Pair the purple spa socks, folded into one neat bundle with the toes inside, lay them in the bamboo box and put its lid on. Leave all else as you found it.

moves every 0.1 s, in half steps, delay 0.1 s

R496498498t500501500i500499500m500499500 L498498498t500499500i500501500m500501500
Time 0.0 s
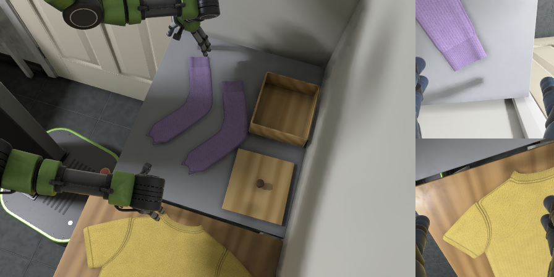C567 R452771316500600500587500451126t500425646i512574647m488574647e385689316 L485779458500600500413500549126t500575645i512426647m488426647e418701430

R495500492494512496500t500509500i500491500m500491500 L501494480500508500500t500491500i500509500m500509500
R493504482485532491500t500512500i500488500m500488500 L504488448500520498500t500488500i500512500m500512500
R488506471477552486500t500511500i500489500m500489500 L508482413500532498500t500489500i500511500m500511500
R481506463471568484500t500510499i500490499m500490499 L508478389500540498500t500489500i500511500m500511500
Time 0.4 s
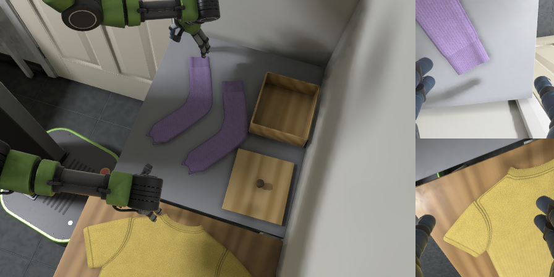C567 R452771315501600497585498447116t500433646i512566647m488566647e383690316 L485779455500600500414500551117t500568646i512434647m488434647e418702428

R475504462471576482500t500511500i500489500m500489500 L505476377500544498500t500489500i500511500m500511500
R471502464473580482500t500511500i500489500m500489500 L503476373500546498500t500489500i500511500m500511500
R470500466477582482500t500512500i500488500m500488500 L499476374498548498500t500489500i500511500m500511500
R468496470481584483500t500511500i500489500m500489500 L497476374498548498500t500489500i500511500m500511500
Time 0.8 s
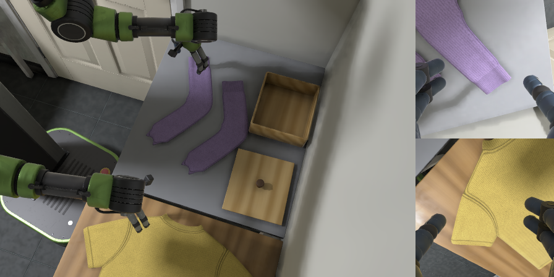C567 R448772308505597478554479418088t500447646i512552647m488552647e372698317 L487775435501600500430501571088t500553646i512448647m488448647e413704421

R464494474487586483500t500511500i500489500m500489500 L491476374498546498500t500489500i500511500m500511500
R462490477491586485500t500511500i500488500m500488500 L489474372500546498500t500489500i500511500m500511500
R458488479497586484500t500512500i500488500m500488500 L483474373500546500500t500489500i500512500m500512500
R459486483501586484500t500512500i500488500m500488500 L481474373500546500500t500488500i500512500m500512500
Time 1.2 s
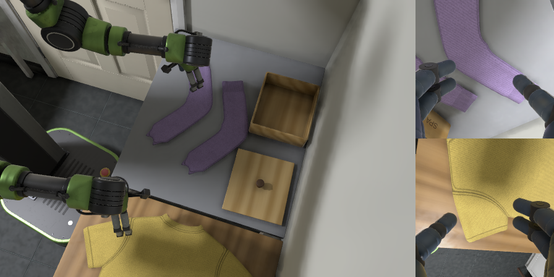C567 R444771305502595470516470406065t500458646i512540647m488540647e360704318 L486772418502600499448501585066t500542646i512459647m488459647e409706415

R457486487505586484500t500512500i500488500m500488500 L477474375500546498500t500488500i500512500m500512500
R457484493509586483500t500504499i500497499m500497499 L473474378498546498500t500496499i500503499m500503499
R456480497513586485500t500513496i500490497m500490497 L469474380498546498500t500487497i500510498m500510498
R456478499517586485500t500504499i500497499m500497499 L468474382498546500500t500497499i500502499m500502499
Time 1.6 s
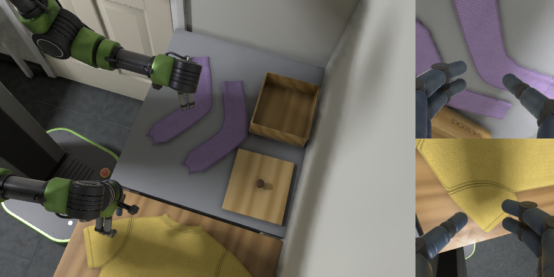C567 R438769302496596471469471409039t500471646i512528647m488528647e349708318 L483768398502600499470501595041t500529646i512472647m488472647e405707410

R458474503521584482500t500512497i500490498m500490498 L466474382500546500500t500488497i500509498m500509498
R460472507525582482500t500498502i500500502m500500502 L462474384500546500500t500501501i500501501m500501501
R465470509529578482500t500505499i500496500m500496500 L460474389500542500500t500494499i500505500m500505500
R467468510531570482500t500495502i500503501m500503501 L459476399500540500500t500504502i500497501m500497501
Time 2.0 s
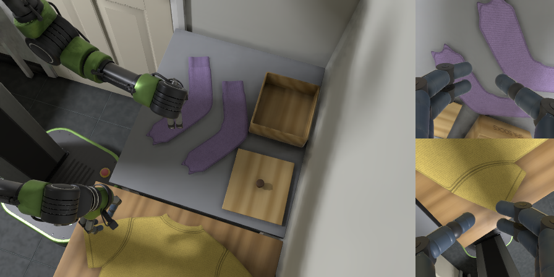C567 R431765303494599486426486434025t500479644i512522646m488522646e338710320 L477764378502600499498501600027t500521644i512477646m488477646e402707405

R474474508525554486500 L467482424500530500500i500499501m500499501
R484482507515532491500i500503501m500503501 L479488453
hold
Lt500501500
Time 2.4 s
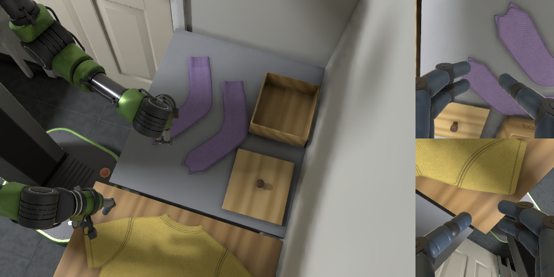C567 R427762304500600500410500456031t500476645i512524646m488523646e329711321 L472761366502600499513501599031t500524645i512476647m488476647e400707402

hold
hold
hold
hold
hold
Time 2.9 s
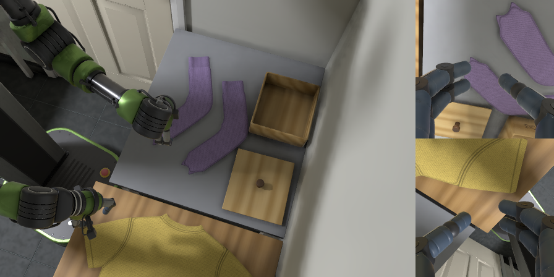C567 R427761305500600500410500457032t500476645i512524647m488524647e328711322 L472761366502600499514501599031t500525645i512476647m488476647e400707402

R496498500 L496498502
hold
R496498500
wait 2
B501501501
B504507504
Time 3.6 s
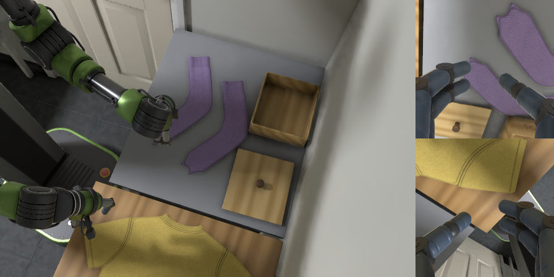C567 R427761305500600500410500457032t500476645i512524647m488524647e328711322 L472761366502600499514501599031t500525645i512476647m488476647e400707402

B510517509
R502500504 B517529516
B524539522
B529548527
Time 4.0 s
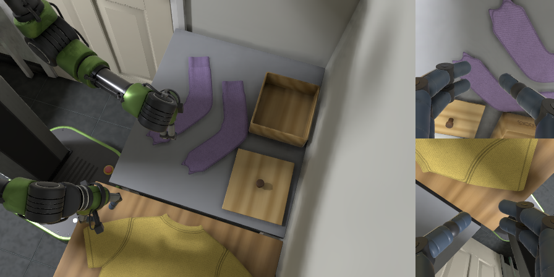C567 R434761310501600500411501455032t500476645i512524647m488524647e336711325 L477761372502600499511500599031t500525645i512476647m488476647e406707407

B532554530
B533557532
B533556532
B531553530
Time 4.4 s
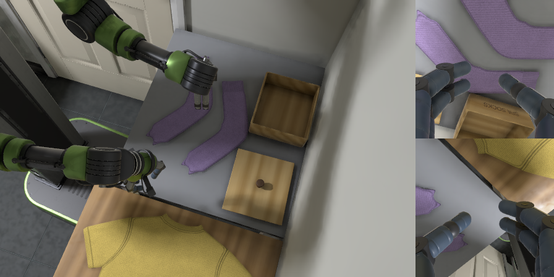C567 R463762332500600500415500448032t500476645i512524647m488524647e362711338 L501762398501600499503501600031t500525645i512476647m488476647e425707426

B528548527
B523540522
B518530517
B511518510
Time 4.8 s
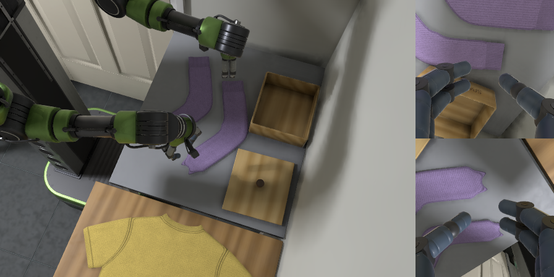C567 R486761355500600500419500441032t500476645i512524647m488524647e385711353 L518762424502600499495501600031t500525645i512476647m488476647e440707445

hold
hold
hold
hold
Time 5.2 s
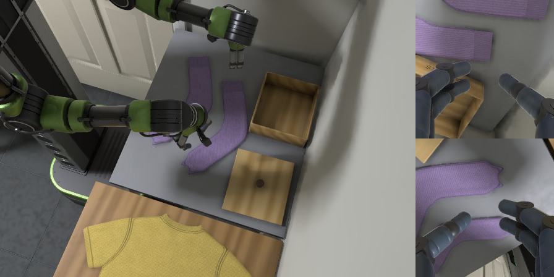C567 R491761360500600500420500440032t500475645i512524647m488524647e390711357 L522761430502600499493501600031t500525645i512476647m488476647e444707450

hold
hold
hold
hold
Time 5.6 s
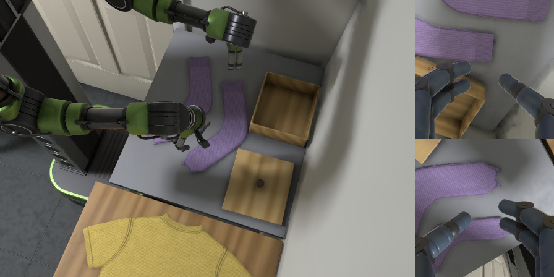C567 R490761360500600500420500440032t500475645i512524647m488524647e390711356 L522761429502600499493501600031t500525645i512476647m488476647e444707450

hold
hold
hold
hold
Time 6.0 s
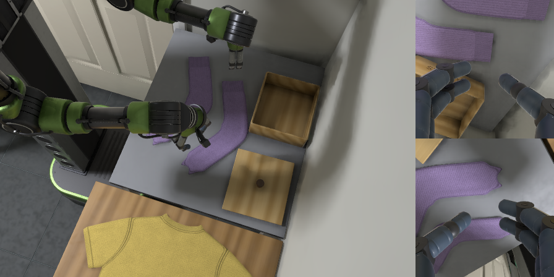C567 R490761360500600500420500440032t500475645i512524647m488524647e390711357 L522761429502600499493501600031t500525645i512476647m488476647e444707450

hold
hold
R498504500e502506500 L498504500e502506500
R496518500e502520500 L496518500e502520500
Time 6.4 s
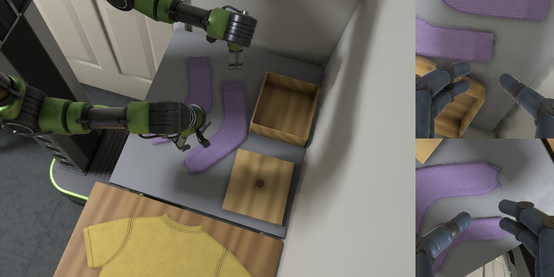C567 R490761360500600500420500440032t500475645i512524647m488524647e390711357 L522761429502600499493501600031t500525645i512476647m488476647e444707450

R496538500e502538500 L496538500e502536500
R498558500e502550500 L498556500e502550500
R498568500e502556500 L498566500e502556500
R500564500e502558500 L500564500e502558500
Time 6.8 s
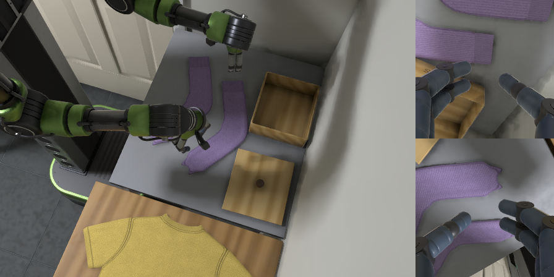C567 R490766360500600500420500440032t500475645i512524647m488524647e390715357 L522766429502600499493501600031t500525645i512476647m488476647e444711450

R498560500e502558500 L498562500e502558500
R498554500e502558500 L498556500e502558500
R498544500e502558500 L498544500e502558500
hold
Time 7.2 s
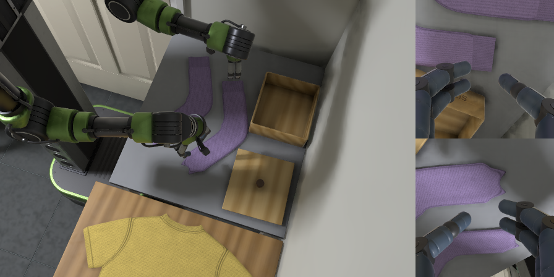C567 R490776360500600500420500440032t500475645i512524647m488524647e390725357 L522776429502600499493501600031t500525645i512476647m488476647e444720450

hold
hold
hold
R498506500 L498506500
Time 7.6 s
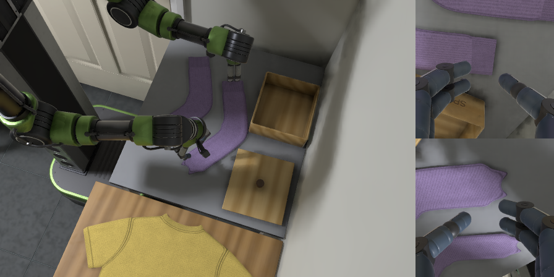C567 R490779360500600500420500440032t500475645i512524647m488524647e390730357 L522779429502600499493501600031t500525645i512476647m488476647e444725450

R500530498 L502530496
R501558492500502500500 L507558491500502502500
R505582488 L511582487502502504500
R505590488 L513590485
